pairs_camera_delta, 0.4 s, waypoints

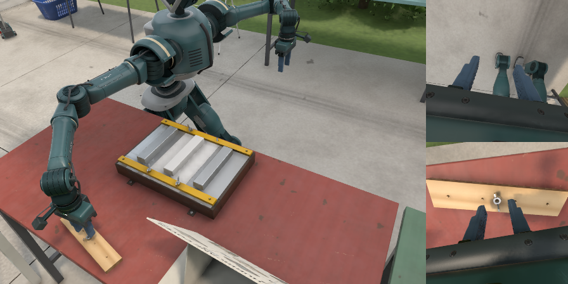R -370 253 924, 5 75 66, -91 -24 34, 36. L 311 -335 1408, 6 75 66, -55 57 -61, 57. Base. Camera 842, -5 -75 -66

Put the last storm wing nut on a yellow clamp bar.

R: position x=+1 y=+4 z=+2 rotation rx=-0.3 ry=-0.2 rz=-0.1 | L: position x=+0 y=+0 z=+0 | base forward=+0 left=+0 turn_left=+0.0
